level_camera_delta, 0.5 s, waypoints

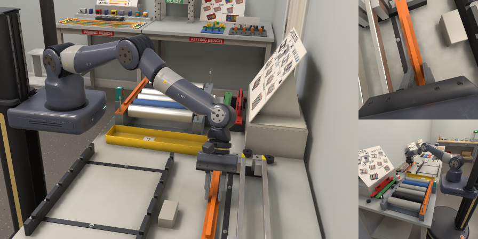R 114 632 876, -8 91 -42, -99 0 17, 26. Base. Camera 666, 1 42 91, 100 -3 0

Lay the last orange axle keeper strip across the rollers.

R501500500500500500474 B500500500
